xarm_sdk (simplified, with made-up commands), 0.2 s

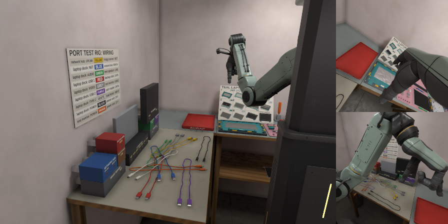R 653 289 372, 0 0 -100, 100 0 0, 81, tips 20 -13 147, 20 121 150, 8 53 90, -13 48 80. Base. Camera -800 284 545, 93 26 -27, 27 -96 1
arm.set_servo_cartesian([652.7, 288.9, 372.1, 179.9, 0.0, 90.0])
arm.set_gripper_position(595)
arm.move_thumb(19.5, -13.0, 147.5)
arm.move_index(19.6, 120.8, 149.7)
arm.move_middle(7.8, 52.6, 89.6)
arm.move_ring(-13.2, 48.2, 79.8)
base.move(0.0, 0.0, 0.0)

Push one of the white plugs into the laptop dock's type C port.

arm.set_servo_cartesian([653.8, 287.7, 372.1, 180.0, 0.0, 90.0])
arm.move_thumb(19.3, -12.8, 147.6)
arm.move_index(19.5, 125.1, 148.1)
arm.move_middle(7.7, 52.4, 90.3)
arm.move_ring(-13.1, 48.1, 80.6)
base.move(-29.0, -0.3, 1.3)
